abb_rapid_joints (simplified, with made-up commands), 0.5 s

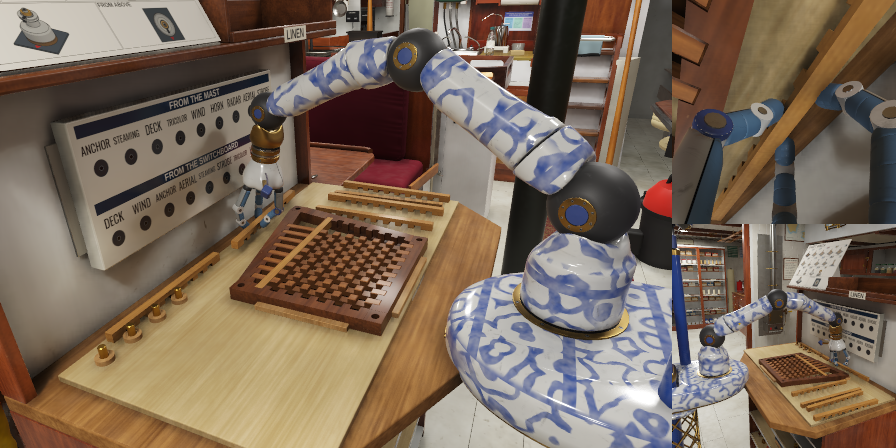R joints 22 54 17 63 -13 55 -11, 688 -131 44, 18 2 -98, 98 8 18, 35, tips 0 -9 146, 29 17 146, -29 18 148. Torso joints 549. Base. Camera 143 677 487, 37 -83 -43, -92 -39 -2
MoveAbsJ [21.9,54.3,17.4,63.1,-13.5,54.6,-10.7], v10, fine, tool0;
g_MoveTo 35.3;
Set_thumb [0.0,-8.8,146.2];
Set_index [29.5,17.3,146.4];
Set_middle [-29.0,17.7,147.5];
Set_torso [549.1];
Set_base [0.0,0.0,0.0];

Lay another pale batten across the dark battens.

MoveAbsJ [20.8,37.6,17.7,88.1,-13.4,46.8,-1.4], v200, fine, tool0;
g_MoveTo 20.6;
Set_thumb [0.0,1.8,140.4];
Set_index [26.7,9.6,145.1];
Set_middle [-26.3,9.8,146.1];
Set_base [0.0,-0.1,0.0];
